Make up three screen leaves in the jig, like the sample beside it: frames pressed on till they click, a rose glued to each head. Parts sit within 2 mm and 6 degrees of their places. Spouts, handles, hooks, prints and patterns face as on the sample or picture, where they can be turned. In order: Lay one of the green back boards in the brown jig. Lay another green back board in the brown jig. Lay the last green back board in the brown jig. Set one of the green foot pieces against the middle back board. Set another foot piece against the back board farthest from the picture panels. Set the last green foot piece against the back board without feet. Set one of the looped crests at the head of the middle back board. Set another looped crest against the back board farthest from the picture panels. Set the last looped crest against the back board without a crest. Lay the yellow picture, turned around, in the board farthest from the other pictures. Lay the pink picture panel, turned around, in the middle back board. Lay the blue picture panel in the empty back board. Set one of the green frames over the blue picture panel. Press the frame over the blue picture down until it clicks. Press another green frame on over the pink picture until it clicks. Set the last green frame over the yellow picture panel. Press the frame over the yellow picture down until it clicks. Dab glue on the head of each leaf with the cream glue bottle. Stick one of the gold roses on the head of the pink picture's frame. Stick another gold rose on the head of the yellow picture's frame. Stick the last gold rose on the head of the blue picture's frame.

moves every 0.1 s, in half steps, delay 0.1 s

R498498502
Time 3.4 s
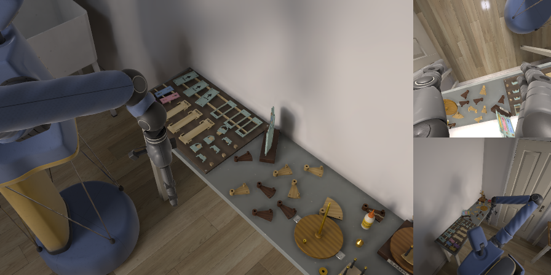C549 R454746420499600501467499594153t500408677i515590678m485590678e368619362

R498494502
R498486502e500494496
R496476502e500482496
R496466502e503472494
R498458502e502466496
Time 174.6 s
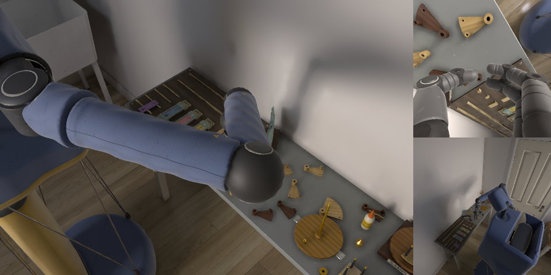C549 R506792470501599514400501502015t500481659i515517660m485517660e512658359

R427514540486452498500
R427518538486454498500e533500609
R436522533486458496500
R449526526490466497500
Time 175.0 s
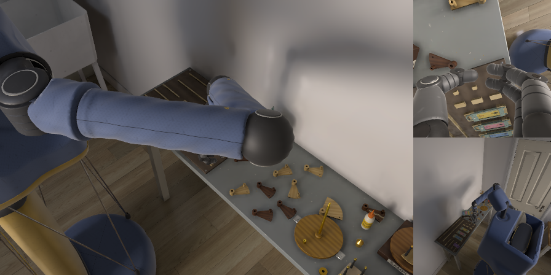C549 R491796478499600504406500467015t500481659i515517660m485517660e520658381

R466528514494478499500
R481524506498490500500
R492514501
hold
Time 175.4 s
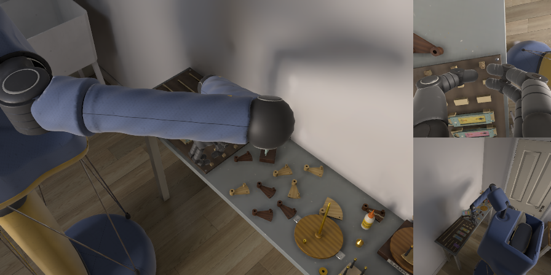C549 R485802480500600500411500454015t500481659i515517660m485517660e523662395

hold
hold
R498504504500498500500
R500512502
R500514500
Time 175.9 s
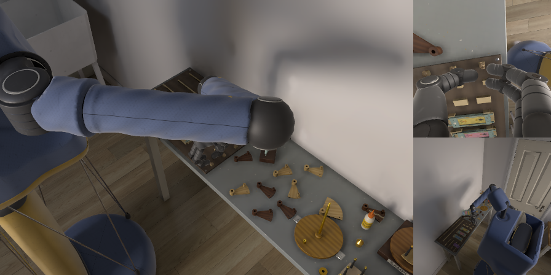C549 R485803480500600500412500453015t500481659i515517660m485517660e523663395

R498510502
R496506502
hold
hold
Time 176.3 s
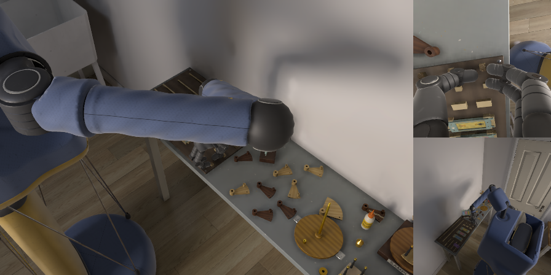C549 R485806481500600500412500453015t500481659i515517660m485517660e523665396

Rt500504500i500496500m500495500
R498498500t500505500i500495500
Rt500505500i500495500m500495500
Rt500504500i500495500m500494500
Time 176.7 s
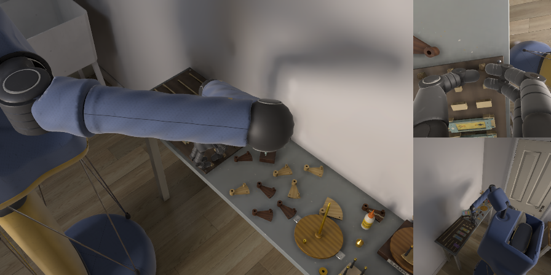C549 R485806480500600500412500453009t500484659i515515660m485514660e523665395

Rt500504500i500495500m500495500
Rt500504500i500495500m500495500
R496496502t500500499i500499499m500499499
R496486502t500501498i500497498m500498498
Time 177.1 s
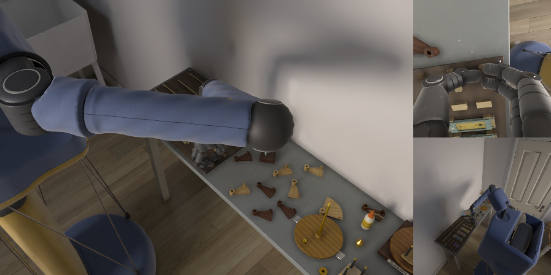C549 R485806480500600500412500453000t500488659i515510661m485509660e523665395

R495474507t500502498
R491468527
R484468550t500501499i500498499e506480553
R477474574m500500501
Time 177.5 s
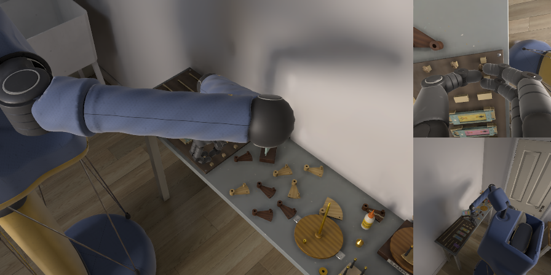C549 R484802483500600501412500453000t500488658i515510660m485507659e523663397

R471480589498502500500
R469484595
R466488597e500500603
R469492595e496502598
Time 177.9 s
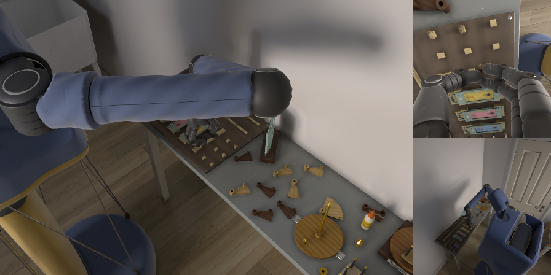C549 R478798503500600499411499454000t500487658i515510660m485507660e525661418

R466494597502502498500e490504598
R466498597
R468500599
R468504597
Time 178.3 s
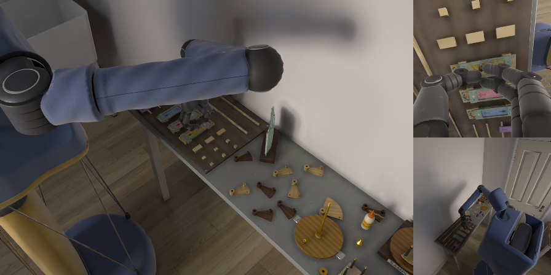C549 R472798524500600500411500455000t500487658i515510660m485507660e522661441

R471506591e478512586
R472512579500502500500
R476516566
R485520541
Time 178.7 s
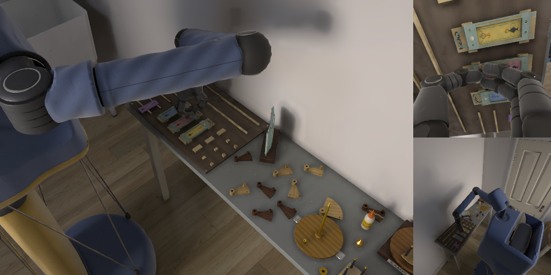C549 R466800543500600499410499455000t500487658i515510660m485507660e517664461

R494518519
R497510506
R496502500
hold
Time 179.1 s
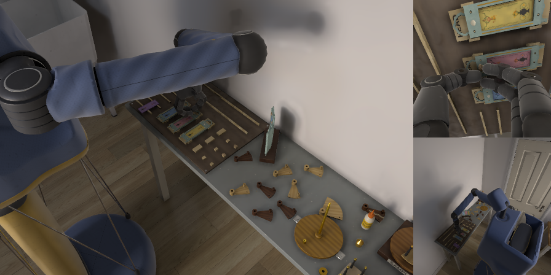C549 R465804547500600499410499455000t500487658i515510660m485507660e515668466

hold
R496502502
R494506501500498500500
R494506501
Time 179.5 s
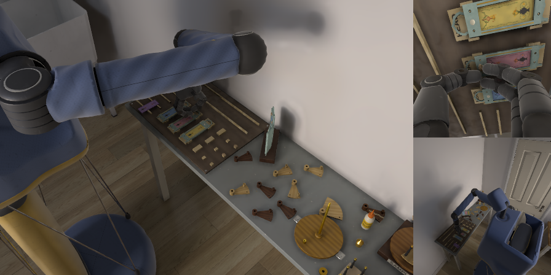C549 R465804547500600500411500455000t500487658i515510660m485507660e515668466

R496504502
R498502500
R498502500
hold
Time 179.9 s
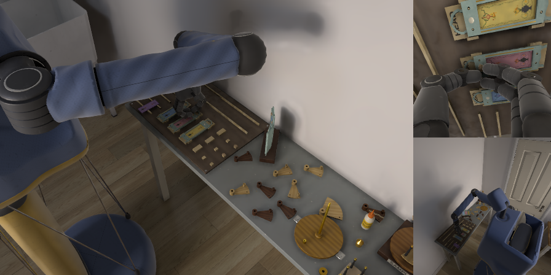C549 R464805547500600500411499455000t500488658i515510660m485507660e515669467

hold
hold
hold
hold
R498496500t500501500i500498499
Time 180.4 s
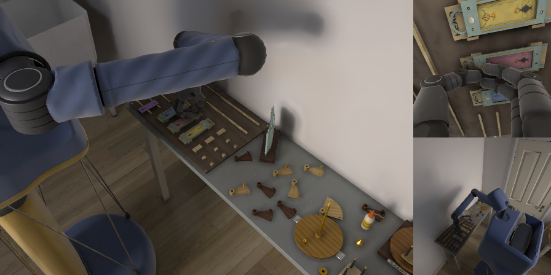C549 R464806547500600500411499455000t500487658i515510660m485507660e515669467

Ri500499500
Rt500499500i500501500m500501500
Rt500497500i500502500m500503500
R496496502t500496500i500504500m500504500
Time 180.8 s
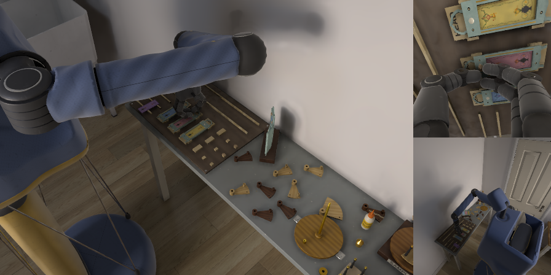C549 R464805547500600500411500455000t500487658i515510660m485508660e515669466

Rt500494500i500507500m500509500
Rt500496500
R498498500
hold
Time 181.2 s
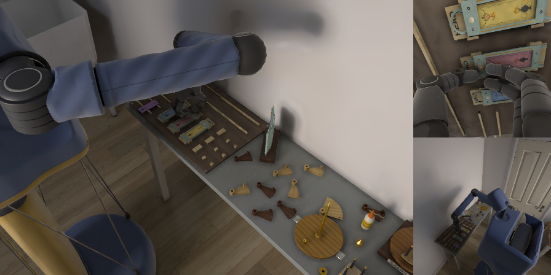C549 R464805547500600500411500455011t500482658i515516660m485515660e515669467

hold
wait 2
R500484496m500501500
R506470487
R518466466
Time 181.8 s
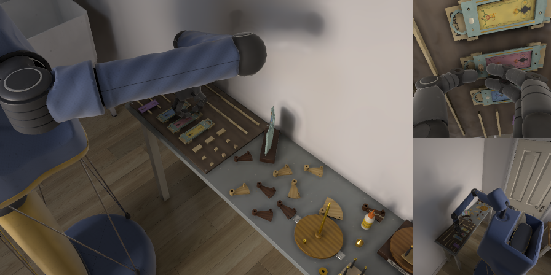C549 R464804547500600500411500455014t500481658i515517660m485517660e515668466

R529472443e521476438
R543478425500498500500e526476415
R548482415e525478404
R551486409e522482398
